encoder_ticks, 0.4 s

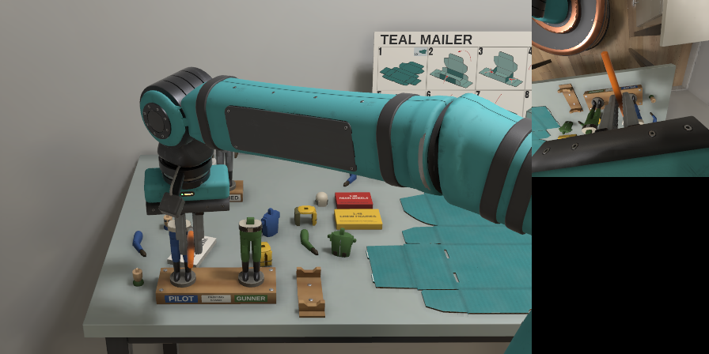R joints -9 -21 120 -5 76 44, 455 42 149, 11 -7 -99, 57 82 0, 10. Base. Camera -282 534 718, 67 -58 -46, -65 -76 0
1946,1806,3414,1987,2912,2554,10,0,0,2048

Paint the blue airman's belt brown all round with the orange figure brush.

1885,1895,3345,1969,2950,3095,0,0,0,2048
